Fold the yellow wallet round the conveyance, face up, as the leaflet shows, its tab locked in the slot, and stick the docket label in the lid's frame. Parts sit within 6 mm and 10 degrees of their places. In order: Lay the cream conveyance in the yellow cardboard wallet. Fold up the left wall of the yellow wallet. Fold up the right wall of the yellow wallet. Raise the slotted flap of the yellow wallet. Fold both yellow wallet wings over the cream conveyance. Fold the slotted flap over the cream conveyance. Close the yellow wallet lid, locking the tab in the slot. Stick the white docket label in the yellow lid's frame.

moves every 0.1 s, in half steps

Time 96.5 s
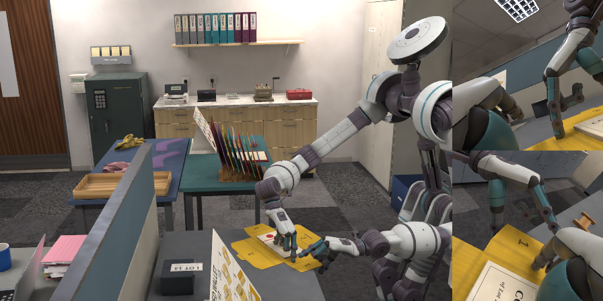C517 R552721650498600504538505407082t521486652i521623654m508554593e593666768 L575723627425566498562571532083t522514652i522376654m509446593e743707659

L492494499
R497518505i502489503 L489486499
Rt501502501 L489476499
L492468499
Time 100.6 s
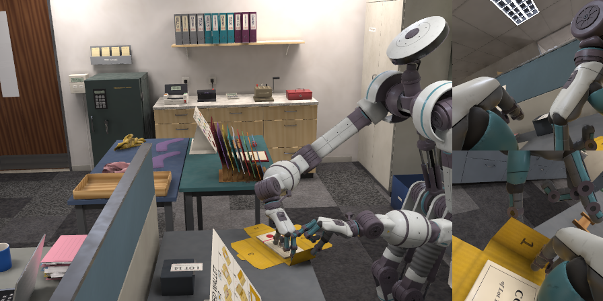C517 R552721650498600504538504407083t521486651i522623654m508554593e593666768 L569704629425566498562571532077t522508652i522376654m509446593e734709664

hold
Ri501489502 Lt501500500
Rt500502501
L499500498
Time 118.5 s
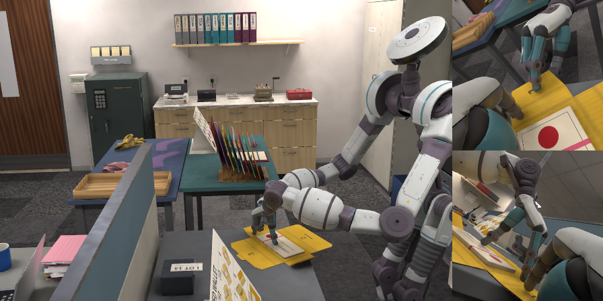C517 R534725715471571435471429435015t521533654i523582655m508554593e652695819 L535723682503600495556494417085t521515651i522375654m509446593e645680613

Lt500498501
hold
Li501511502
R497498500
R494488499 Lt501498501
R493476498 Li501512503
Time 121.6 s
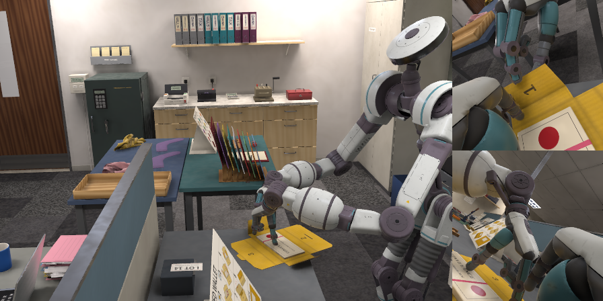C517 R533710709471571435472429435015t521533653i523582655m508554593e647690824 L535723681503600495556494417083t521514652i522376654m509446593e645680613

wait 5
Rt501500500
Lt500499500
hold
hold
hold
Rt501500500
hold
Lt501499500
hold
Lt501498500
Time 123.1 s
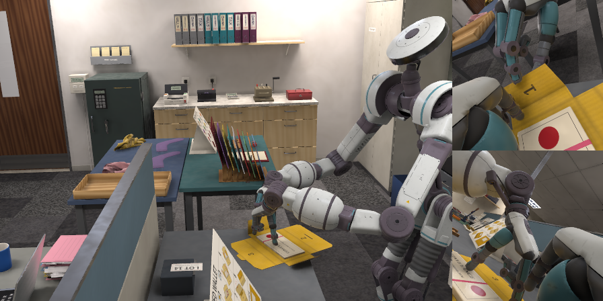C517 R533710709471571435472429435015t522533653i523582655m508554593e647690824 L535723681503600495556494417082t522513651i522376654m509446593e645680613

hold
Rt500499500 Lt500497500
Lt500496501
Lt500496501
Lt500496501
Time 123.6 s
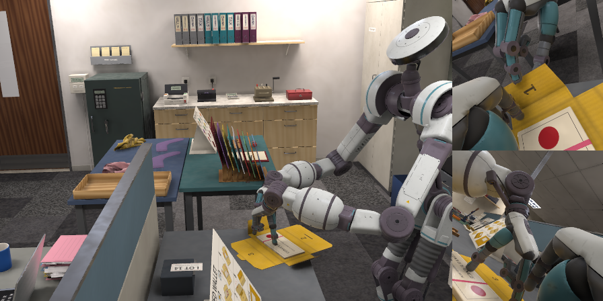C517 R533710709471571435472429435016t521532653i523582655m508554593e647690824 L535723681503600495556494417079t522510652i522376654m509446593e645680613

Rt501501500
hold
hold
Lt500498501
hold
hold
Lt500499500
Rt501501500
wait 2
Rt501501500
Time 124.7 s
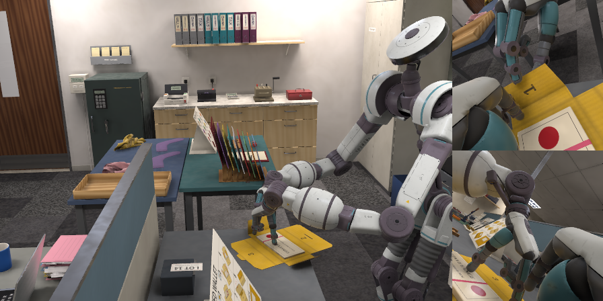C517 R533710709471571435472429435015t521533653i523582655m508554593e647690824 L535723681503600494556494417078t522509652i522376654m509446593e645680613

hold
hold
hold
hold
hold
hold
Rt500502500
hold
Rt500502499
hold
hold
Rt501501500
Rt501500500
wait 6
Rt501500501
hold
hold
hold
hold
R500494513
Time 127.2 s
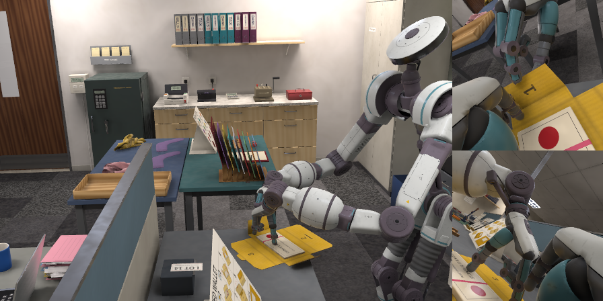C517 R533710709471571435472429435015t521533654i523582655m508554593e647690824 L535723681503600494556494417078t522509652i522376654m509446593e645680613

R503486526
R517480537 L503516495
R534478539499498498500t500501499 L503512495i500512502
R559482532500494500500e539482551 L505500496
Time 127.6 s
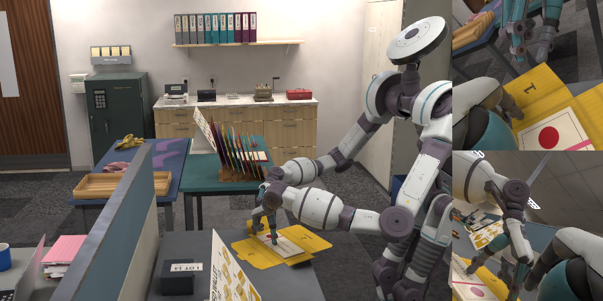C517 R537706716472571435472429435015t522533654i523582655m508554593e651688830 L535723681503600494556494417077t522509652i522377654m509446593e645680613

R581488517500490500500e545482549 L507486497496500495500
R595494506502486499500 L518478500501502494500t499503500i501508502
R600496499502484499500 L529472504505504493500t499505499i500493499
R599506489502484499500 L546484509510506490500i500485497
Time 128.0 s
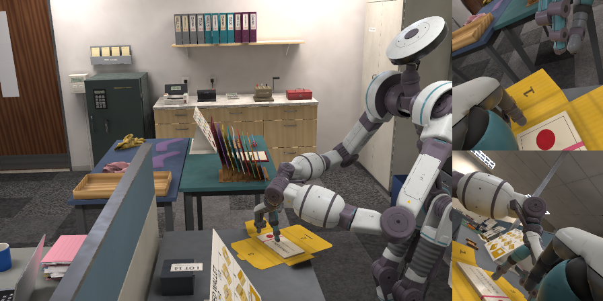C517 R557704718477572434477430432015t522533653i523582655m508554593e661684840 L539718681506600495554493416075t522511652i522386657m509446593e646680611

R596512479499484498500e538498515 L557494510513506487500t500503500i500485497
R589520461499482498500e527504501 L562498509514506486500i500491497
R584528448502482499500 L560498508516506487500e536518494
R577530440500482500500 L557500510516506487500
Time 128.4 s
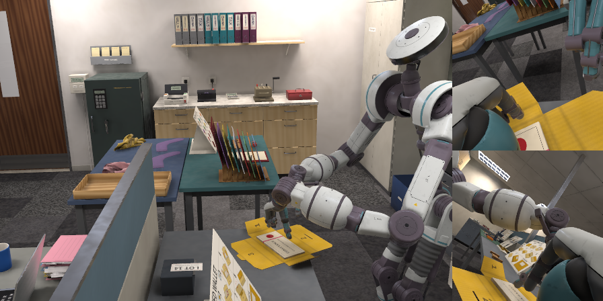C517 R574707712484572432485430430015t522533653i523582655m508554593e667684842 L550716684513599503551496414084t522514652i522374654m509446593e653682609

R573536441499484498500 L557508510514506489500
R560540446499486498500 L543514509511504491500
R546550455502490499500 L531524506508502494500
R525556461 L519532505
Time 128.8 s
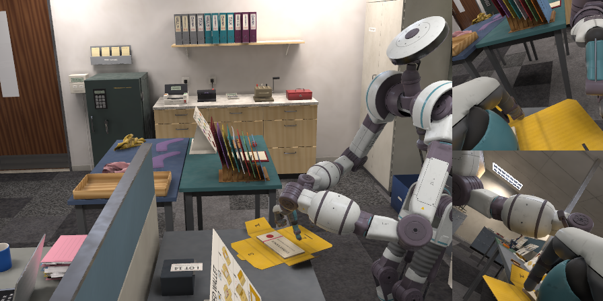C517 R590716699492572431492430429015t522533653i523582655m508554593e671690835 L561719686520597512547501412083t522514652i522376655m509446593e659686608

R508552465 L511532501
R490536469 L507530502
R479520471 L503522500
R474510475500500500500 L501516502
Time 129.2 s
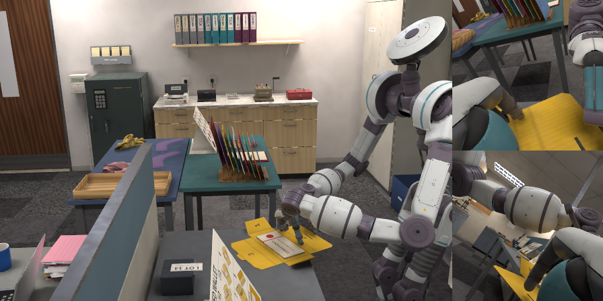C517 R588724692492572431493430429015t522533653i523582655m508554593e670695827 L563724686520597513547502412083t522514652i522376655m509446593e661687608

R476506480 L503518500i500493498
R486504489t499500501 Li499492497
Li499492497
Li499493497
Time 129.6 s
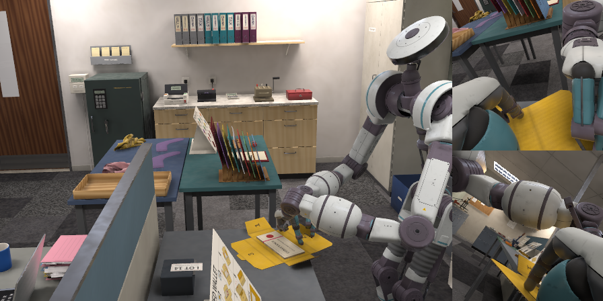C517 R586725689492572431492430429016t522532654i523582655m508554593e667696824 L563724687521597512547501412085t522515652i522373654m509446593e661687608

L502516499t500498500i500493497
Rt499501499 Li500492497
R497500497t498502499
Li499492497
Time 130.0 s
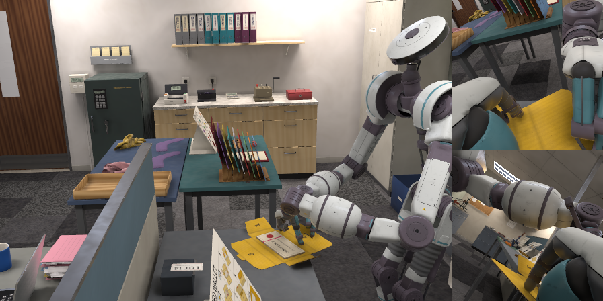C517 R586725689492572431492430429016t522532653i523582655m508554593e667696824 L563724686521597511547500412087t522515651i522370653m509446593e661687608

L502516499503500500500
Lt499497501
hold
Lt499496501i499499500
Li500501500
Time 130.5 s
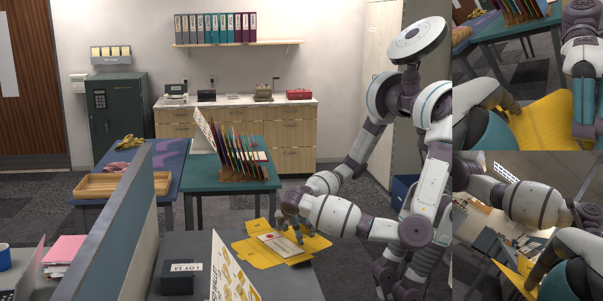C517 R586725689492572431492430429016t521532653i523582655m508554593e667696824 L563724686521597510547499412089t522515651i521366651m509446593e660687608

Rt499502499 Lt499495500
Lt499493501i500502501
Li500503501
Lt499492502i500505502
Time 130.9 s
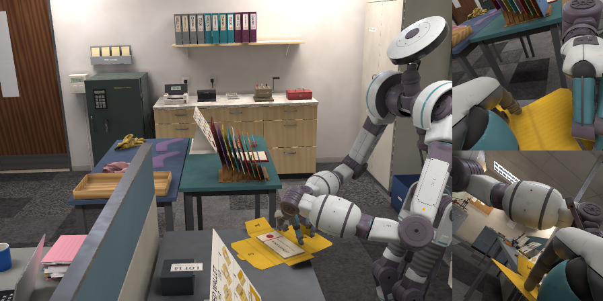C517 R586725689492572431492430429015t521533653i523582655m508554593e667696824 L563724686521597510547499412089t522515650i522366651m509446593e660687608

Rt499501500 Li500505502
Li500506502
Li500506502
Li500506502
Li500506502
Lt498492502i499507502
Rt499501501
Li500507502
Li500507502
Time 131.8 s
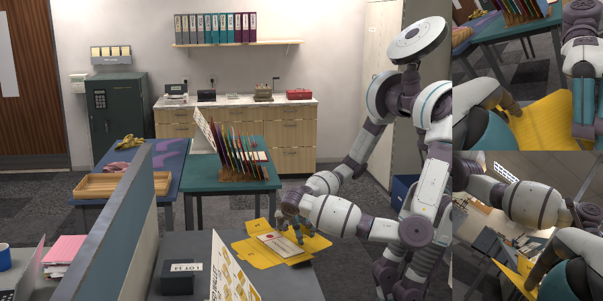C517 R586725689492572431492430429016t521532654i523583655m508554593e667696824 L563724687521597511547500412087t522515651i521370652m509446593e661687608

hold
L502516499
Rt499501499
Lt498493501i500507502
Li501509502
Li501510503
Rt500501500 Li500511503
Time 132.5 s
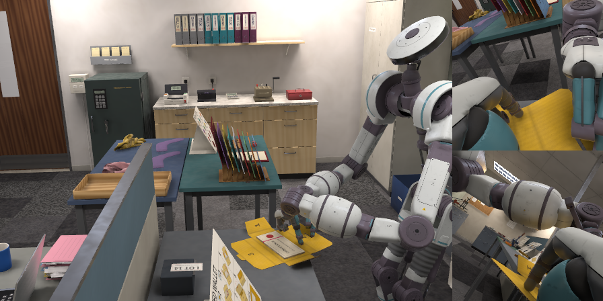C517 R586725689492572431492430429016t521533653i523583655m508554593e667696824 L563724686521597511547500412085t522514651i522372653m509446593e661687608

Li500512503
Lt497494501i500513503
Li500513503
Li500514503
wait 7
